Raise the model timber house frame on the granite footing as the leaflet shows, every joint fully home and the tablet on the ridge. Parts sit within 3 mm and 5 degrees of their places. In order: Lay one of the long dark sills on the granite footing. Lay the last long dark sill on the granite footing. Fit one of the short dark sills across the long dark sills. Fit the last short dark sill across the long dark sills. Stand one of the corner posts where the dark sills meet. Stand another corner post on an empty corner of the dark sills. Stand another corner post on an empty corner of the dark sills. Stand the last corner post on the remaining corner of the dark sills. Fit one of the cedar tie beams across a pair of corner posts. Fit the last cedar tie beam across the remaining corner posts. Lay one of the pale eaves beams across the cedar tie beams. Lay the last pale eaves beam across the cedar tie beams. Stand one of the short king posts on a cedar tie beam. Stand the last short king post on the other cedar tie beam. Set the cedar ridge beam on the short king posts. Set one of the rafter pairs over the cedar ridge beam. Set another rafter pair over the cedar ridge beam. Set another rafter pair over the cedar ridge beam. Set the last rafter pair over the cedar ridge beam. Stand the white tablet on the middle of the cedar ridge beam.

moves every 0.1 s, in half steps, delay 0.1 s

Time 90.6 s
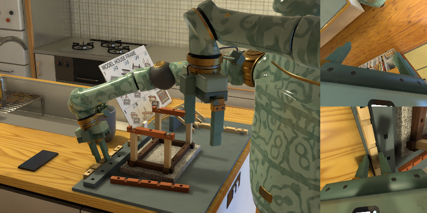C520 R452671593534593485585463463026e502596603 L519585456500600500535500406110e574533411

R495500502509502522500e526484560
R499500504512502527500
R499498502515500531500
R500500500514500532500
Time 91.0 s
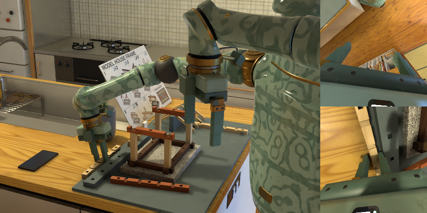C520 R450672594519598491589479460026e507593613 L519585456500600500535500406110e574533411

R501502498511500529500
R503502499507500517500
hold
hold
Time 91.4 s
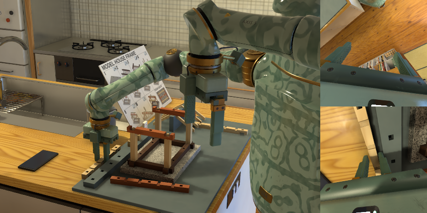C520 R450672594500600500592500460025e512590622 L519585456500600500535500406110e574533411

hold
R502504501
R502506501
hold
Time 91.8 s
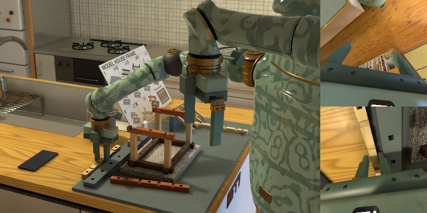C520 R450672594500600500592500460025e512590622 L519585456500600500535500406110e574533411

R500502500
hold
hold
R500498500500500500475
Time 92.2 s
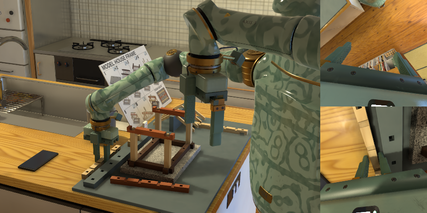C520 R450673594500600500591500460025e512591622 L519585456500600500535500406110e574533411

hold
hold
hold
R503494499
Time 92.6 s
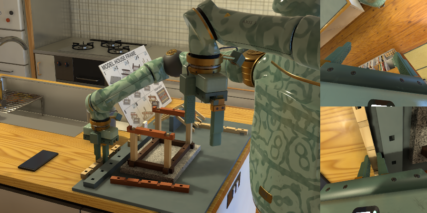C520 R450673594500600500591500460018e512591621 L519585456500600500535500406110e574533411

R503472499
R508446503
R525422507
R546410514
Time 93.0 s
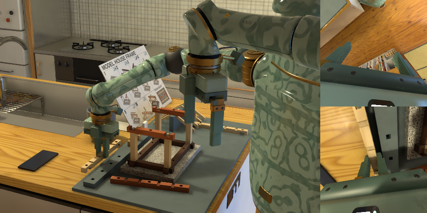C520 R451665594499600500591501460017e513589623 L519585456500600500535500406110e574533411

R562406517
R571410521499500497500
R573412521
R573412521
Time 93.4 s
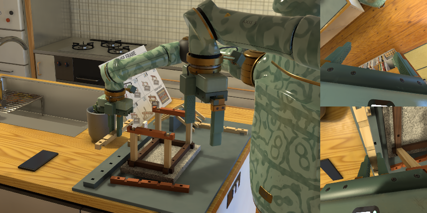C520 R463646598498600500591501459017e525582634 L519585456500600500535500406110e574533411

R575416522499498497500
R579422523
R579446523
R573474521
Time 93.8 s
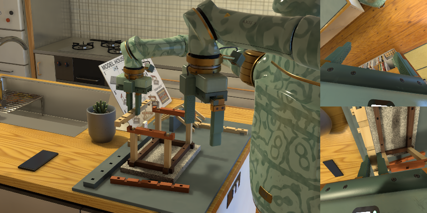C520 R479629603498600499592501460017e539580643 L519585456500600500535500406110e574533411

R552508516
R529528508
R509524503
R502508501
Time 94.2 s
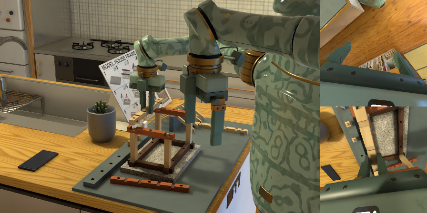C520 R488631606500600499592500460017e548581647 L519585456500600500535500406110e574533411

hold
hold
R501504503503500499500
R499512504504502499500
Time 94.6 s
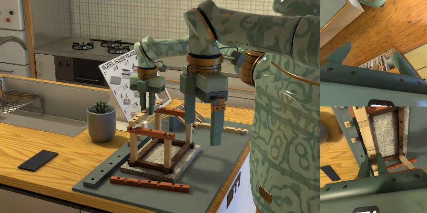C520 R488631606500600499592500460017e549581647 L519585456500600500535500406110e574533411

R497516501
R500516500
R500514500
R500514500
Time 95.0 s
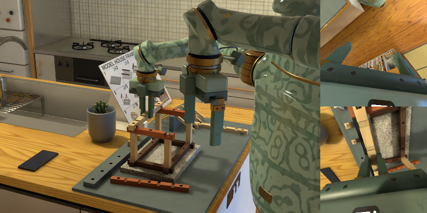C520 R488635606500600501591501459017e548581647 L519585456500600500535500406110e574533411

hold
R502504501
hold
hold
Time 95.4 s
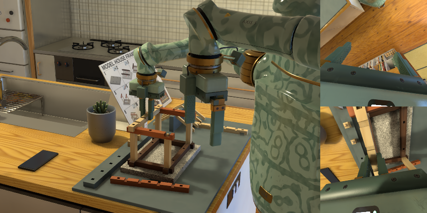C520 R487636606500600501591501459017e548581647 L519585456500600500535500406110e574533411

hold
R502504501
R502508501
R500510500
R500510500
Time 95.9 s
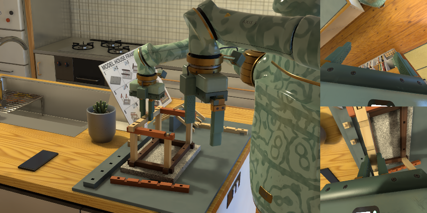C520 R488637606499600501591501459018e549581647 L519585456500600500535500406110e574533411

hold
hold
hold
R501498503505500498500
R501488503510500495500
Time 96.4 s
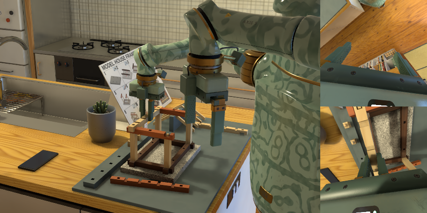C520 R487637606499600501591501460017e548581647 L520585456500600500535500406110e574533411

R501486503
hold
R502502501
R500510500
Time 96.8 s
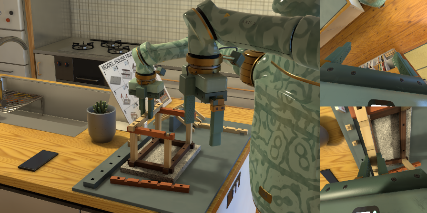C520 R488635606502600505591501460017e546581646 L519585456500600500535500406110e574533411

R500512500
R500516500
hold
hold
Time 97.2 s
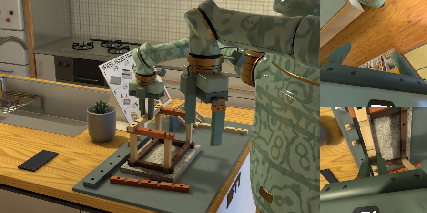C520 R487636606501600505592501460017e546581646 L520585456500600500535500406110e574533411

hold
R501504503
R501494503503500499500
R499494502
hold
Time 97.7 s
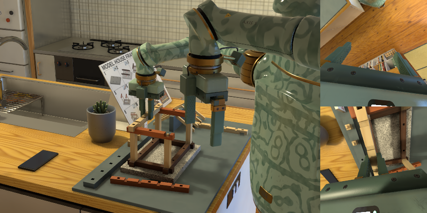C520 R487636606501600506592501460017e546581646 L519585456500600500535500406110e574533411

R501500498
R501504498
R500508500
R500508500
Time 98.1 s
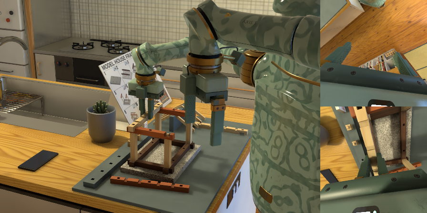C520 R487636606502600506592501460017e546581646 L519585456500600500535500406110e574533411

hold
hold
R502500501
hold
hold
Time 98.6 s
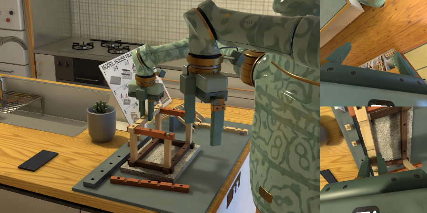C520 R487637606502600506592501460017e546581646 L519585456500600500535500406110e574533411

R501506498
R501510498
hold
hold
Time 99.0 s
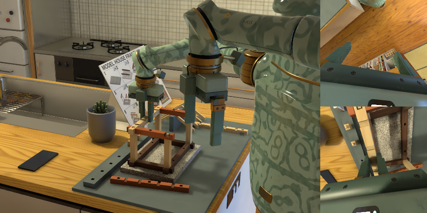C520 R487638606501600506592501460018e546581646 L519585456500600500535500406110e574533411

hold
R502500501500500500514
hold
hold
R500500500
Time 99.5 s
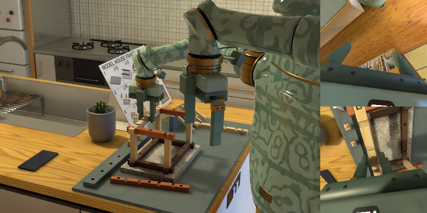C520 R487638606501600506592501460031e546581646 L519585456500600500535500406110e574533411

R501488503
R504466506500502500500
R520454515501512498500e519506507 Le501500498
R539462533503524499500
R557478550503536499500
